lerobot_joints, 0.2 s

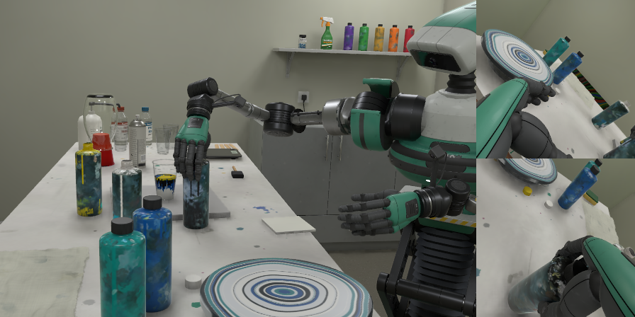R joints 139 106 -115 98 100 -77 -31, 400 -522 143, -1 0 -100, 91 41 -1, 58, tips 15 12 124, 21 84 125, 4 86 125, -13 80 121, -28 81 109. L joints 47 36 -75 131 -15 -45 148, 391 -133 130, 13 -98 -17, -99 -13 1, 96, tips 15 11 123, 21 -105 124, 4 -105 125, -13 -106 122, -28 -103 103. Torso joints 265. Camera 1379 197 433, -83 -52 -20, -53 85 3
{"right_j1.pos": 139.3, "right_j2.pos": 106.2, "right_j3.pos": -114.6, "right_j4.pos": 97.7, "right_j5.pos": 99.8, "right_j6.pos": -77.3, "right_j7.pos": -30.7, "right_grip.pos": 60, "right_thumb_x.pos": 15.0, "right_thumb_y.pos": 12.0, "right_thumb_z.pos": 124.2, "right_index_x.pos": 20.9, "right_index_y.pos": 83.6, "right_index_z.pos": 125.4, "right_middle_x.pos": 4.0, "right_middle_y.pos": 85.9, "right_middle_z.pos": 125.2, "right_ring_x.pos": -12.5, "right_ring_y.pos": 80.4, "right_ring_z.pos": 121.4, "right_little_x.pos": -27.6, "right_little_y.pos": 81.5, "right_little_z.pos": 109.4, "left_j1.pos": 47.0, "left_j2.pos": 35.5, "left_j3.pos": -74.6, "left_j4.pos": 130.8, "left_j5.pos": -14.8, "left_j6.pos": -44.8, "left_j7.pos": 147.8, "left_grip.pos": 100, "left_thumb_x.pos": 15.1, "left_thumb_y.pos": 11.1, "left_thumb_z.pos": 123.1, "left_index_x.pos": 21.3, "left_index_y.pos": -104.8, "left_index_z.pos": 124.2, "left_middle_x.pos": 4.0, "left_middle_y.pos": -105.4, "left_middle_z.pos": 125.2, "left_ring_x.pos": -12.7, "left_ring_y.pos": -106.1, "left_ring_z.pos": 121.5, "left_little_x.pos": -27.8, "left_little_y.pos": -103.2, "left_little_z.pos": 102.9, "t1.pos": 265.1}

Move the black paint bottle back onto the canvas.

{"right_j1.pos": 139.2, "right_j2.pos": 106.2, "right_j3.pos": -114.7, "right_j4.pos": 97.7, "right_j5.pos": 99.8, "right_j6.pos": -77.2, "right_j7.pos": -30.8, "right_grip.pos": 47, "right_thumb_x.pos": 15.0, "right_thumb_y.pos": 11.0, "right_thumb_z.pos": 124.2, "right_index_x.pos": 20.9, "right_index_y.pos": 84.6, "right_index_z.pos": 125.3, "right_middle_x.pos": 4.0, "right_middle_y.pos": 86.9, "right_middle_z.pos": 125.2, "right_ring_x.pos": -12.5, "right_ring_y.pos": 81.5, "right_ring_z.pos": 121.4, "right_little_x.pos": -27.7, "right_little_y.pos": 81.9, "right_little_z.pos": 109.4, "left_j1.pos": 47.0, "left_j2.pos": 35.5, "left_j3.pos": -74.6, "left_j4.pos": 130.7, "left_j5.pos": -14.8, "left_j6.pos": -44.8, "left_j7.pos": 147.8, "left_grip.pos": 100, "left_thumb_x.pos": 14.6, "left_thumb_y.pos": 11.5, "left_thumb_z.pos": 123.2, "left_index_x.pos": 21.5, "left_index_y.pos": -104.1, "left_index_z.pos": 124.5, "left_middle_x.pos": 4.1, "left_middle_y.pos": -105.6, "left_middle_z.pos": 125.2, "left_ring_x.pos": -12.6, "left_ring_y.pos": -106.1, "left_ring_z.pos": 121.5, "left_little_x.pos": -28.0, "left_little_y.pos": -103.4, "left_little_z.pos": 102.8, "t1.pos": 265.1}
